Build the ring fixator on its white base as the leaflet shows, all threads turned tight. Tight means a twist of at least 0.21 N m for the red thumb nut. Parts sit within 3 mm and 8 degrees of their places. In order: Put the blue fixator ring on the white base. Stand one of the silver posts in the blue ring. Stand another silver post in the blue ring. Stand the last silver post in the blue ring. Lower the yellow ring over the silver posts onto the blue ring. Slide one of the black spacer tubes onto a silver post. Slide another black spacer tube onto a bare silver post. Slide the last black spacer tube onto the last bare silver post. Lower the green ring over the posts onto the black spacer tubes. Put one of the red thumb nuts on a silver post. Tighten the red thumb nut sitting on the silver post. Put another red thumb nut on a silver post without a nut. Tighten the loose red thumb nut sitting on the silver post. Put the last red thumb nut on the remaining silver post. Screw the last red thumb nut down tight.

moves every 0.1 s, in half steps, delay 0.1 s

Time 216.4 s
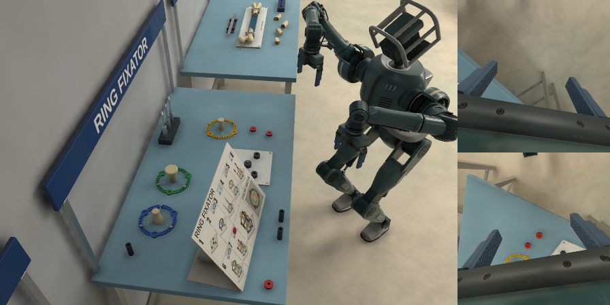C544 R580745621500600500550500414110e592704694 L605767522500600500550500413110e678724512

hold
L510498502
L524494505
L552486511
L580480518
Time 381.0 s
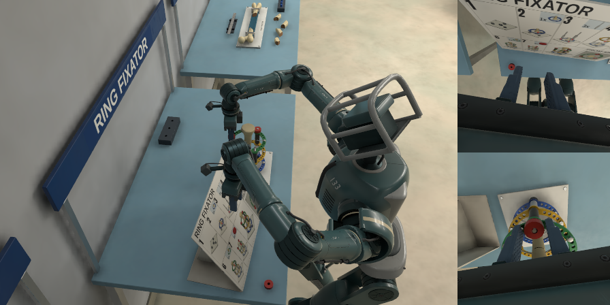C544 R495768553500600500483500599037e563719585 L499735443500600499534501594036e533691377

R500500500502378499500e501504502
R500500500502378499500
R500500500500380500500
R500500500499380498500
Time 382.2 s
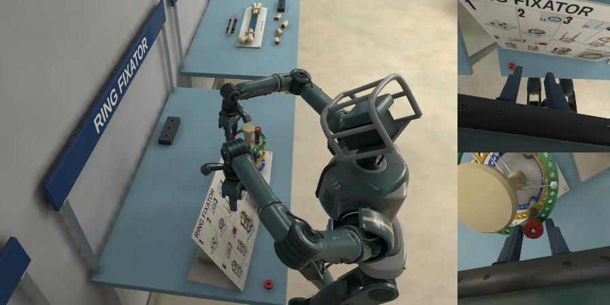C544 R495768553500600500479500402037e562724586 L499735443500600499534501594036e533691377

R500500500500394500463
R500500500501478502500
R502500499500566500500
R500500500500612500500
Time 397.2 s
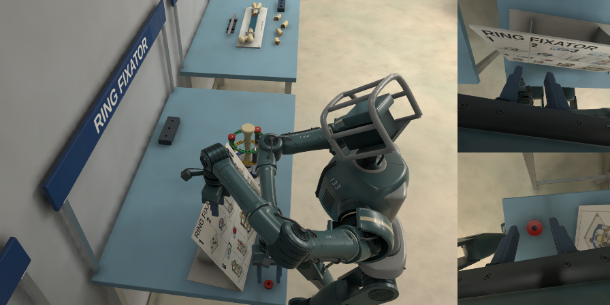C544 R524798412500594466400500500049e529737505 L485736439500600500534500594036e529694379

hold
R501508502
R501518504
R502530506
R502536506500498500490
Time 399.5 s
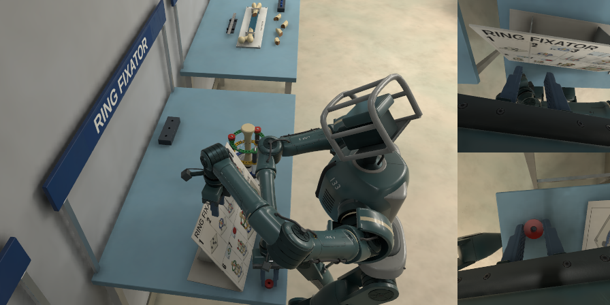C544 R525804414500594466400500500029e528740507 L485736439500600500534500594036e529694379

R509460558502490499500
R512456579500484497500
R514454591499482498500
R515454595500482500500
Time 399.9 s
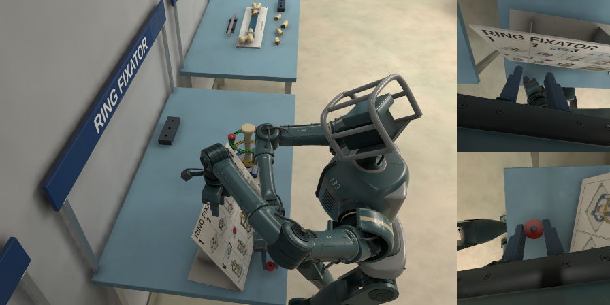C544 R528793432504594465401500488029e527735523 L485736439500600500534500594036e529694379

R515456598502482499500
R516456599502482499500
R516456599502482499500
R513458599500480500500
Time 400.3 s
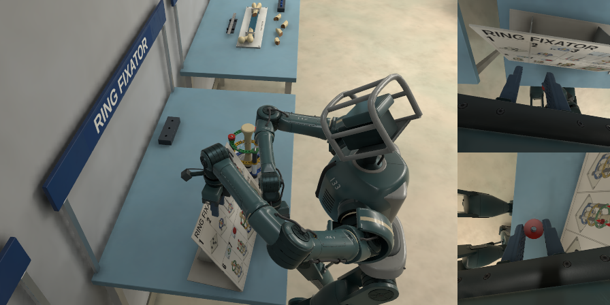C544 R530785450507594466403499477029e531731544 L485736439500600500534500594036e529694379

R510458599500480497500
R506456600500482497500e542486587
R500456599502482499500
R498456599500480500500
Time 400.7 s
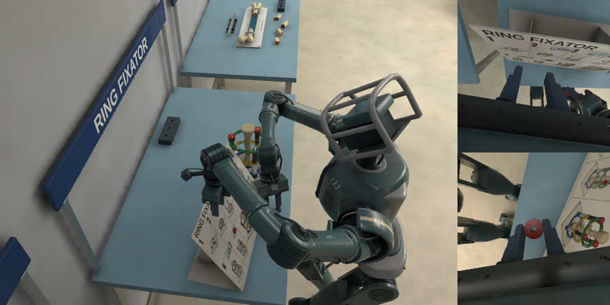C544 R531775474513594468407499462029e539729563 L485736439500600500534500594036e529694379

R493456600502480499500
R488456600502482499500
R483456598499482498500
R481456598499482498500
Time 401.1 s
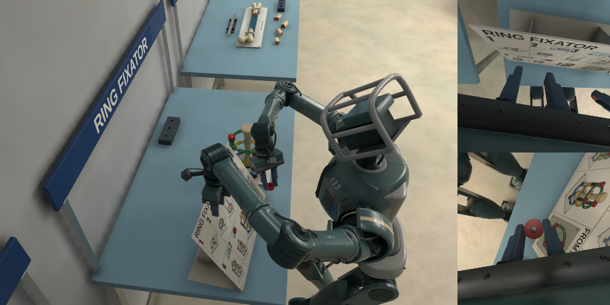C544 R529766492516594469412499452029e550729577 L485736439500600500534500594036e529694379

R476458596502482499500
R474458596502482499500e539488530
R475458597500480500500
R475460600500480500500 L500498500
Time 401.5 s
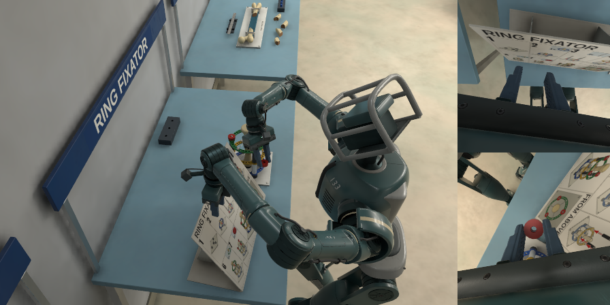C544 R523756515521594471421499439029e559728584 L485736439500600500534500594036e529694379

R475464597502482499500
R477476588502484499500e519484510
R480488575500486500500e521474509
R486502551500490500500e516482507
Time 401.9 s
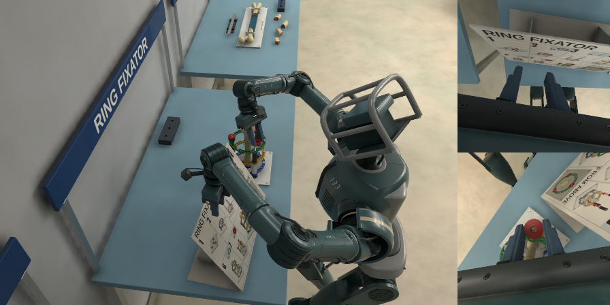C544 R519752531524593474428499431029e564725587 L485736439500600500534500594036e529694379

R491512526e508492504
R496512508e504496502
R500504503
hold
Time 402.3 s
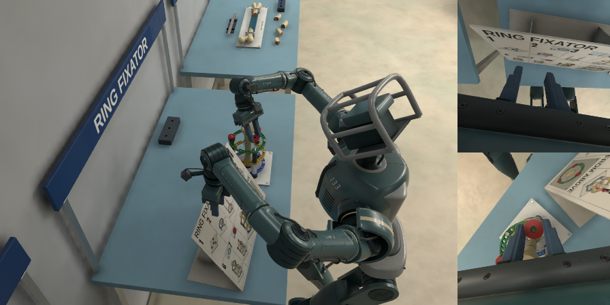C544 R518754535525593474429499430029e566724588 L485736439500600500534500594036e529694379

hold
R500512500503498500500
R500524500
R500538500
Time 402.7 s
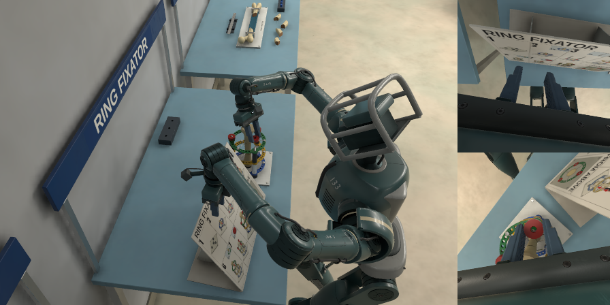C544 R518757535525594476430500429029e565725588 L485736439500600500534500594036e529694379

R498544501
R498540501
R500530500
R502522499
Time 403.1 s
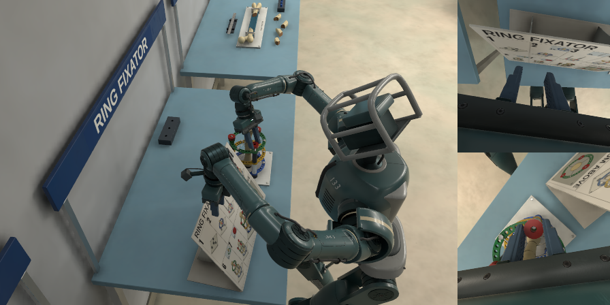C544 R518764535525594476430500429029e566728589 L485736439500600500534500594036e529694379

R500516500
R500510500
hold
hold
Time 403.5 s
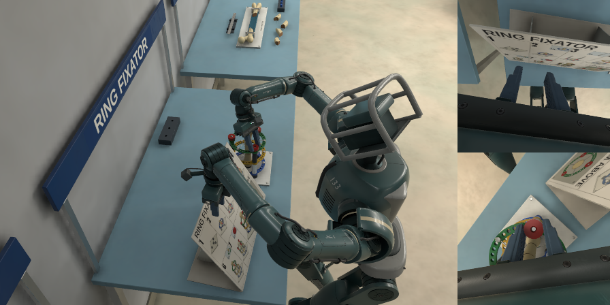C544 R518766535525594476430500429029e566729589 L485736439500600500534500594036e529694379

R500502500500500500510
R499502498500502500508
hold
R500500500
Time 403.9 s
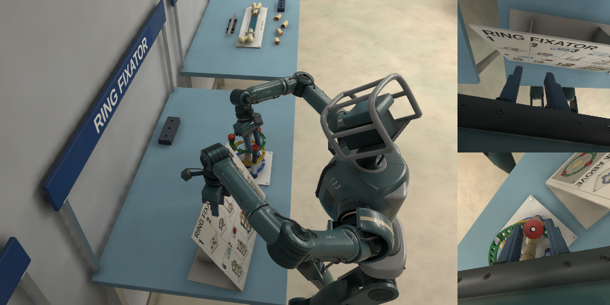C544 R518767535524594475429500430037e566729589 L485736439500600500534500594036e529694379

R500500500504498505500
R498502501511498509500
R498500501518500519500
R498500501529500528500
